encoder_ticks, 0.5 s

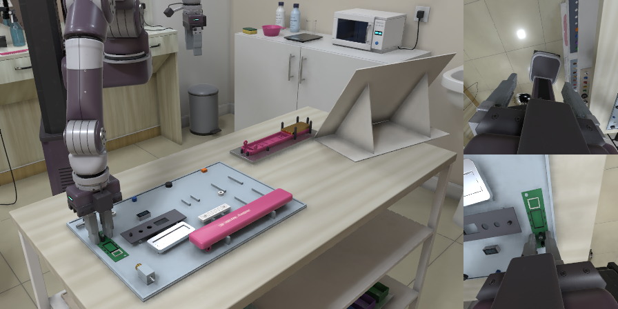R joints 108 50 39 63 0 28 -41, -75 -605 21, 0 1 -100, -92 -39 0, 20. L joints -16 11 16 127 0 27 16, 332 108 236, 0 0 -100, 0 -100 0, 94. Torso joints 819. Base. Camera -70 -1414 572, 30 85 -43, 94 -34 0
3276,2622,2495,2763,2046,2363,1582,20,1863,2170,2225,3493,2049,2353,2232,94,819,0,0,2048

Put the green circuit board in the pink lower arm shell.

3276,2616,2495,2767,2046,2366,1581,0,1863,2170,2225,3493,2049,2353,2232,94,819,0,0,2048
